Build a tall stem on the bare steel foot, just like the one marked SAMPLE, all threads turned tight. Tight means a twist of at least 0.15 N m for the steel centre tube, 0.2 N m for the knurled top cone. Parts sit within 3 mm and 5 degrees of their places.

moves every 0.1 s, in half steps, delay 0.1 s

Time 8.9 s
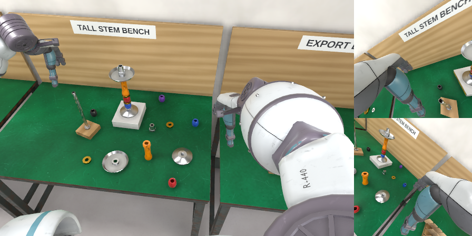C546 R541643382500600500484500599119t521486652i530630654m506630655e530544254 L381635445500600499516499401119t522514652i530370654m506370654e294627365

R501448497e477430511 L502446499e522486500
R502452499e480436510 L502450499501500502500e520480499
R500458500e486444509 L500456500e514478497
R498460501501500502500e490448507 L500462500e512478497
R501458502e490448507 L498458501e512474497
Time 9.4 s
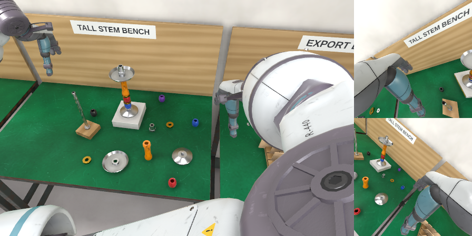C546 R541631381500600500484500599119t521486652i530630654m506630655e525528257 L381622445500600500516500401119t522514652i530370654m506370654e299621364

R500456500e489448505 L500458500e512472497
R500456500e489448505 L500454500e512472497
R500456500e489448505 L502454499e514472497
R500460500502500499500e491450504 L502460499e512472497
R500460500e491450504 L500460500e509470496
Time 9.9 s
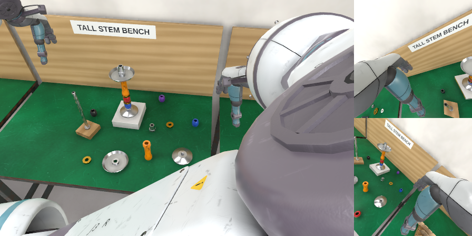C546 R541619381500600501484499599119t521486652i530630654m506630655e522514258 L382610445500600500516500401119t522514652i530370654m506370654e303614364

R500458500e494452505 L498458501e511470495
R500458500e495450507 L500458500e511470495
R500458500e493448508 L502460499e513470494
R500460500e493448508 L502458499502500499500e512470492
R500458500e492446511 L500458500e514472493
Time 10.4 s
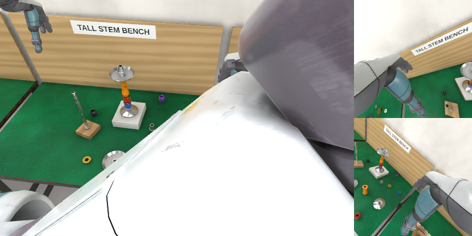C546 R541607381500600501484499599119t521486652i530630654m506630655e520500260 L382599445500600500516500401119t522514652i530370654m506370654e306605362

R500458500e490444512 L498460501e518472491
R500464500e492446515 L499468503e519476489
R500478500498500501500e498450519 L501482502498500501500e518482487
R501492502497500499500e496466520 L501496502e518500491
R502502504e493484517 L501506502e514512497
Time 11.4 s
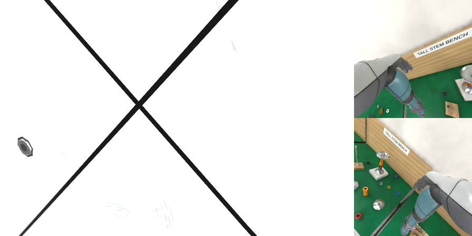C546 R541600382501600500484500599119t521486652i530630654m506630655e518486265 L381592445500600499516499401119t522514652i530370654m506370654e312602359

E527504
E559508
E590512
E608514
E607514
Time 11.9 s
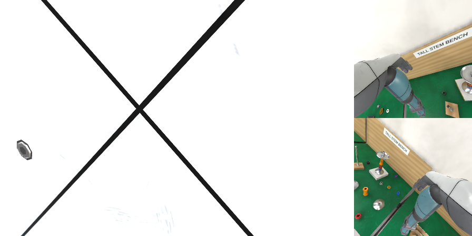C546 R541600382501600500484500599119t521486652i530630654m506630655e518486265 L381593445500600499516499401119t522514652i530370654m506370654e312602359

E586511
hold
hold
hold
hold
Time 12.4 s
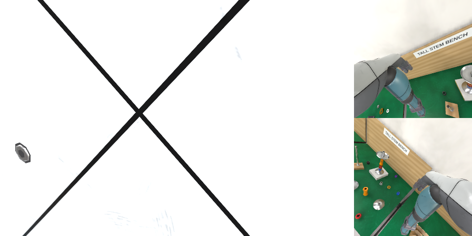C546 R541600382501600500484500599119t521486652i530630654m506630655e518486265 L381592445500600499516499401119t522514652i530370654m506370654e312602359

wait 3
B500499499
B502496493
B505491484
B508485474
B511479464
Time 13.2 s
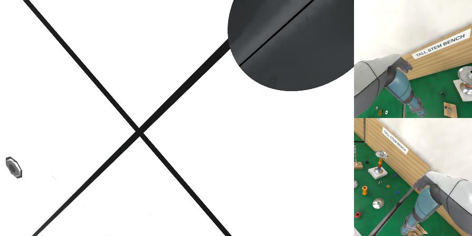C546 R546599378501600500487500599119t521486652i530630654m506630655e522486262 L389592447500600499513499401119t522514652i530370654m506370654e320602365

B513474455
B515470449
B516467444
B517464440
B517463437
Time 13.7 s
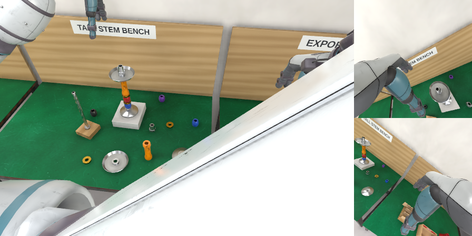C546 R585600358501600500505500600119t521486652i530630654m506630655e540486247 L443592454500600499494499400119t522514652i530370654m506370654e362602387

B517463437
B517464438
B516466441
B515468446
B513472453
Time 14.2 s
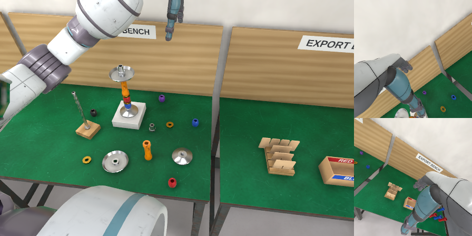C546 R626600322500600500528500596119t521486652i530630654m506630655e556487225 L510593449499600499472499404119t522514652i530370654m506370654e414602402

B512477460
B509482468
B506487478
B503494489
hold
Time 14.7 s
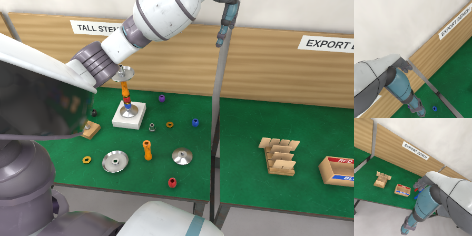C546 R644601299500600500539500592119t521486652i530630654m506630655e561487214 L544593439499600500460499408119t522514652i530370654m506370654e439602404

hold
hold
hold
hold
hold
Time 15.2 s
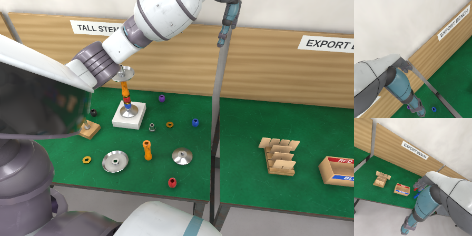C546 R643600300501600500540500592119t521486652i530630654m506630655e561486214 L543592439500600499460499408119t522514652i530370654m506370654e438602404

hold
hold
R498498501
hold
hold
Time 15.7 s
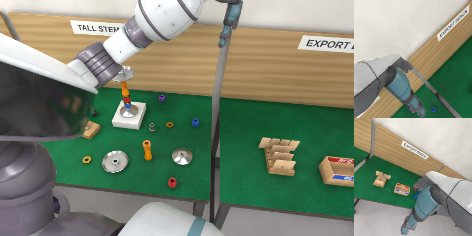C546 R643600300501600500540500592119t521486652i530630654m506630655e561486214 L544592439499600499460499408119t522514652i530370654m506370654e439602404

R500504500
R499506503503502501500
R498508505506502504500
R496510506509502505500
R496514506511504504500
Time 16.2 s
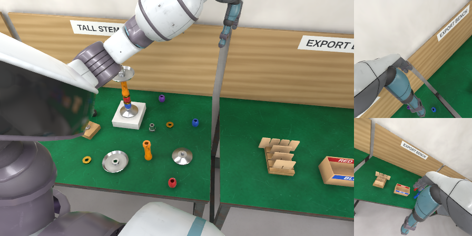C546 R643601300499600502540498591119t521486652i530630654m506630655e563489211 L544592439499600499460499408119t522514652i530370654m506370654e439602404

R496518511513506505500
R495522513514506507500
R494524516514506507500
R492528521517506508500e526538469
R489530524519508509500
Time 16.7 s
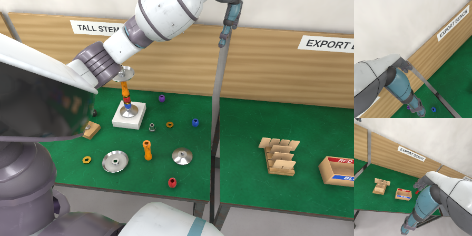C546 R642606304494599513545491589119t521486652i530630654m506630655e567495205 L544592439499600499460499408119t522514652i530370654m506370654e439602404

R488530527520510511500
R485530530521508513500
R480534535522508515500
R476536541522510515500
R472534547520510517500e538570473
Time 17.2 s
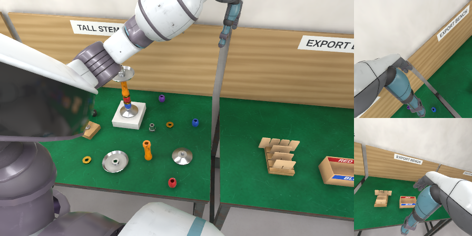C546 R636615314484593534555480581119t521486652i530630654m506630655e579514193 L544592439499600499460499408119t522514652i530370654m506370654e439602404

R470532552520508517500e541572478
R465532556519508518500
R459530561519508520500
R456528565519508520500
R451526569518506521500
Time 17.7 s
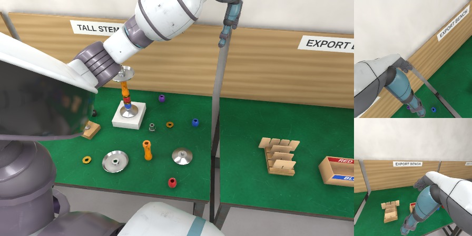C546 R628623328473582550564476573119t521486652i530630654m506630655e588530190 L544592439499600499460499408119t522514652i530370654m506370654e439602404

R446522571515506520500
R443520575512504519500
R437514577510502518500
R433510577508500518500e539590529
R427506577507498517500e537594530
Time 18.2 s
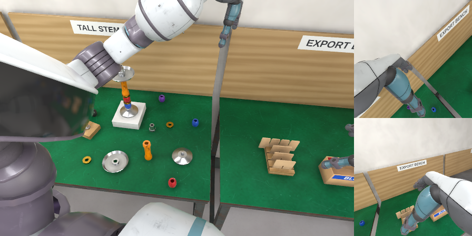C546 R611628350461568562572480567119t521486652i530630654m506630655e601559194 L544592439499600500460499408119t522514652i530370654m506370654e439602404

R422504577506496515500e536588543
R419500574504494514500e533576551
R413494572501492513500e532570554
R409492567498492510500
R405486563498490510500
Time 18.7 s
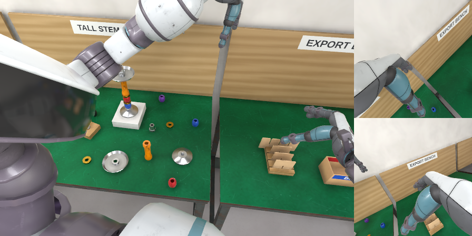C546 R590629368450561562571487570119t521486652i530630654m506630655e608577205 L544593439499600499460499408119t522514652i530370654m506370654e439602404

R402490555497486508500
R404484550498486505500e520542567
R403482544496484506500e517534571
R401480538495482504500e514528574
R402482531494484502500e512522573
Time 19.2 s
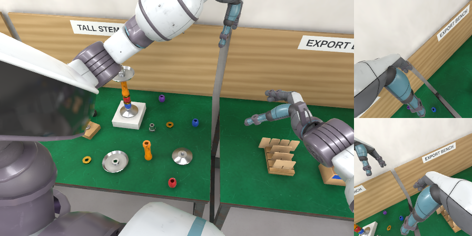C546 R561624384438559552561495579119t521486652i530630654m506630655e615591227 L544592439499600499460499408119t522514652i530370654m506370654e439602404

R411480525496484500500
R415482519496484500500
R420484512496484500500
R428484509496484500500e502508556
R435486506495486498500e502500551
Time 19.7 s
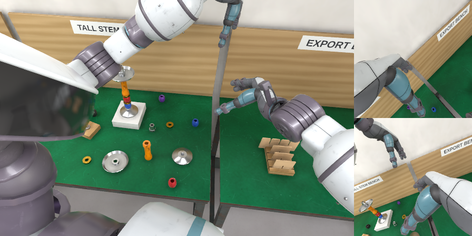C546 R537620389431561539549499587119t521486652i530630654m506630655e617595244 L544592439499600499460499408119t522514652i530370654m506370654e439602404

R442488503497488497500e500500546
R450492500497488497500e501500537
R461490500497490499500e500498530
R469492498497492499500
R478496499499494498500
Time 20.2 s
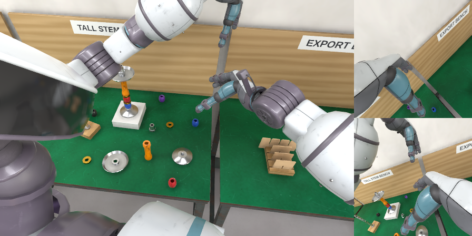C546 R524617389429563530540501592119t521486652i530630654m506630655e617595253 L544592439499600499460499408119t522514652i530370654m506370654e439602404

R485496500499496498500
hold
hold
hold
hold
hold
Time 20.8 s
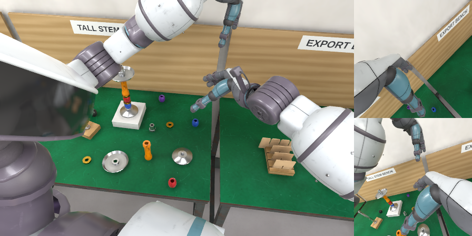C546 R521616389429564527537501593119t521486652i530630654m506630655e617595256 L544592439499600499460499408119t522514652i530370654m506370654e439602404

Ri499500500m500492500
Ri496500500m500468494
Ri493500499m501438471
Ri493500499m502436445
hold
hold
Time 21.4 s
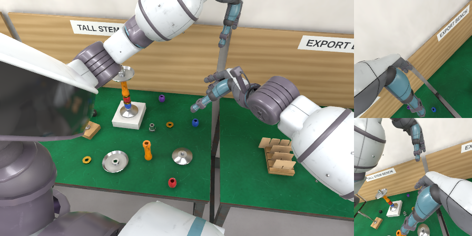C546 R521616389429564527537501593088t521486652i523629653m507561614e617595256 L544592439499600499460499408119t522514652i530370654m506370654e439602404

Rm501497491
Rm501499493
hold
hold
hold
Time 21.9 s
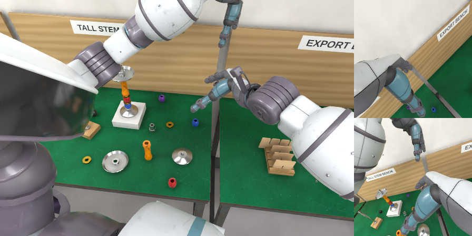C546 R521616389429564527537501593086t521486652i522629653m509554593e617595256 L544592439499600499460499408119t522514652i530370654m506370654e439602404

Li501500500
Li502500500m501500500
Li503500500m503500500
Li503500500
hold
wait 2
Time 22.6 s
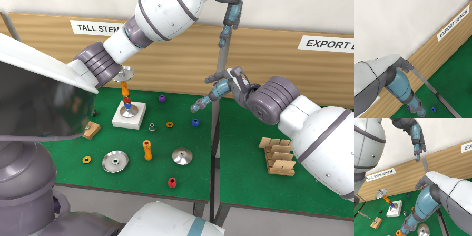C546 R521616389429564527537501593086t521486652i522629653m509554593e617595256 L544592439499600499460499408119t522514652i534371654m509370654e439602404

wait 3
R501520502500498500500t500503501i500490502 L482506499500496500500t500498501i500505501m500503500e475496508
R500546504500494500500t500506501i500487502 L459514496500492500500t500494501i500509501m500506500e447490518
R499574507500490500500t500509501i500485501 L429522498500486500500t500491501i500511500m500509500e412482527
R499592509500488500500t500510500i500488500 L409528496500482500500t500489501i500511500m500511500e388472528
R501604508500488500500t500510500i500489500 L397530494499480498500t500489501i500510500m500511500e376464525
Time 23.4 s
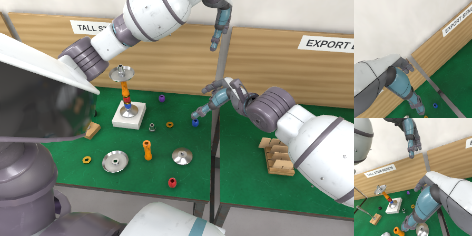C546 R521628389427565523532502595070t522494653i522614654m509554593e617598256 L533596438499600500467500405108t522508653i534382655m509377654e428600408

R503606507500488500500t500511500i500490497 L397532492497480499500i500510500m500511500e375456519
R504608509500486500500t499511500i500490491 L399534493498480501500i500511500m500511500e379448513
R504608509500486500500t500511500i500494494 L399534493498480501500t499499498i500511500m500511500e382442505
R504608509500488500500t500510495i500496493 L399534493496480502500t499495499i500511500m500511500e385444497
R502606510500488500500t501509490i500499498 L397532494496480500500t500492499i500511500m500511500e398470490
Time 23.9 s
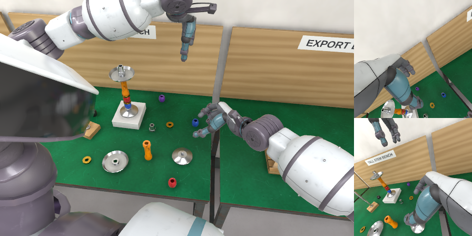C546 R522657391425564514519502598046t521510653i522599647m509554593e615607259 L506605436500600501486501401081t521497654i534398655m509395654e395588412

R501608508500488500500t501507499i501493497m500500498 L397532492497480499500t500490500i500511500m500511500e402482485
R502608510500488500500t499496504i500500499m500500499 L397534492498480501500t500489500i500511500m500511500e405482482
R504606509500486500500t500498501 L399534493498478501500t500489500i500506500m500511500e411494480
R504598509500488500500t500503494i500502500m500500501 L401532492498478501500t500489500i500505500m500510500e418510476
R502580506500490500500t501514493i501492499m500500498 L399536493499480503500t500489500i500504500m500505500e416516473
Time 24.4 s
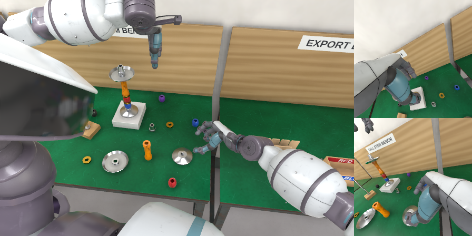C546 R522689393423564503506502600039t522516649i523597644m509554592e610621267 L476615434501600500507500400047t521480653i534413655m509413655e364583407

R502552504t500501496i500501500m500500501 L399532493499480503500t500489500m500503500
R500526500501498497500t499499500i500499499m500500501 L398534491498480501500t500500499i500501500
R500508500t500502500i501497499m500500498 L398534491500480500500t501493499i500505499m500505499
R500500500t500498498i500503500m500500501 L397532494500480500500t500499500i500501500m501501500e420508456
Rm500500501 L399534493499480503500t500496500e419504454
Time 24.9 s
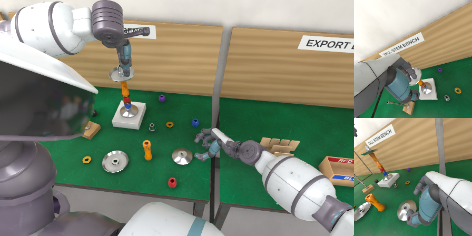C546 R522696394423564501503502600031t522522645i524592643m509554591e608626268 L448624432501600500526500403031t522470653i534419654m509419654e341588396

L399534493499480503500t499500500e422504451
L401534492498478501500t500490498i499504499m500504498e425506447
L399534493500478500500t500499500i500499500m500499500e427502442
L399534493500480500500t500499500i500499500m499500500e430498439
L399536493498480501500t500502501m500497501
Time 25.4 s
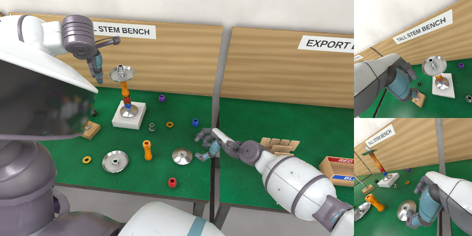C546 R522695394423564502503502600038t522518643i523598644m509554593e608626268 L423633430501600500542500409027t521466652i533419654m509419654e324588384

L399532493501480502500
L401532492501480502500i500499500
L407530492500482500500
L428524494500486500500
L451516497500490500500
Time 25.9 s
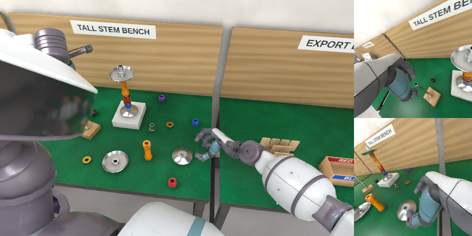C546 R522695394423564502503502600038t522518643i523598644m509554593e608626268 L396642428501600500558500419030t521467653i533417654m509417654e304587363

L476508499499494503500
hold
hold
L500500500500500500500
hold
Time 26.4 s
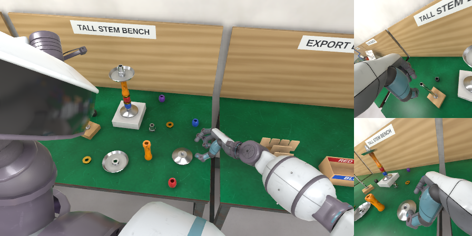C546 R522696394423564501503502600038t522518643i523598644m509554593e608626268 L393643428500600500560500420030t521467653i533417654m509417654e303586362

R497502499 L500502500
R487512501 L509510507
R473522503 L518520512
R460532504 L522534515
R456536504 L516542513
